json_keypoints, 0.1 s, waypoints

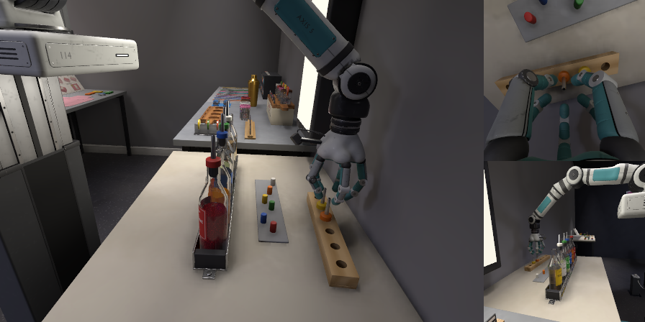R 741 38 106, 0 0 -100, 88 48 0, 48, tips 0 -32 147, 30 -10 147, 19 26 147, -19 26 146, -30 -10 147. Base. Camera 625 -525 401, -17 91 -39, 98 20 4
{"arm": {"points": [740.5, 37.6, 226.4, 710.8, 21.6, 106.3, 770.6, 54.1, 106.4], "thumb": [0.0, -31.9, 146.7], "index": [30.1, -9.7, 146.8], "middle": [18.7, 26.1, 146.8], "ring": [-18.8, 26.0, 146.3], "little": [-30.2, -10.1, 146.9]}, "base": [0.0, 0.0, 0.000]}

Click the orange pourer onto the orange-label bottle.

{"arm": {"points": [740.6, 37.6, 196.5, 715.3, 23.6, 76.5, 765.7, 51.9, 76.4], "thumb": [0.0, -27.4, 146.7], "index": [25.6, -8.2, 146.8], "middle": [15.7, 21.1, 146.8], "ring": [-15.8, 22.0, 146.3], "little": [-25.7, -8.1, 146.9]}, "base": [-0.2, 0.3, 0.000]}
